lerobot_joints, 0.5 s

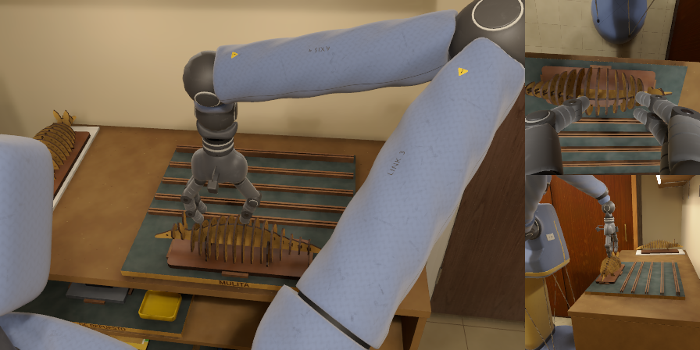R joints 128 32 -112 127 -67 25 95, 586 -83 155, -1 5 -100, 1 100 5, 76, tips 0 -50 177, 15 48 178, -15 48 178. Torso joints 585. Base. Camera -147 -307 905, 75 14 -65, 15 -99 -4
{"j1.pos": 127.6, "j2.pos": 32.1, "j3.pos": -112.1, "j4.pos": 126.7, "j5.pos": -67.2, "j6.pos": 24.8, "j7.pos": 94.6, "grip.pos": 50, "thumb_x.pos": 0.0, "thumb_y.pos": -50.1, "thumb_z.pos": 176.6, "index_x.pos": 15.2, "index_y.pos": 47.8, "index_z.pos": 177.6, "middle_x.pos": -15.2, "middle_y.pos": 48.2, "middle_z.pos": 178.1, "t1.pos": 585.0, "forward.pos": 0.0, "left.pos": 0.0, "turn_left.pos": 0.0}

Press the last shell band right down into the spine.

{"j1.pos": 126.8, "j2.pos": 33.3, "j3.pos": -112.8, "j4.pos": 127.2, "j5.pos": -65.1, "j6.pos": 23.5, "j7.pos": 94.5, "grip.pos": 50, "thumb_x.pos": 0.0, "thumb_y.pos": -50.2, "thumb_z.pos": 176.4, "index_x.pos": 15.2, "index_y.pos": 48.3, "index_z.pos": 177.6, "middle_x.pos": -15.2, "middle_y.pos": 49.0, "middle_z.pos": 178.0, "t1.pos": 583.6, "forward.pos": 0.0, "left.pos": 0.0, "turn_left.pos": 0.0}
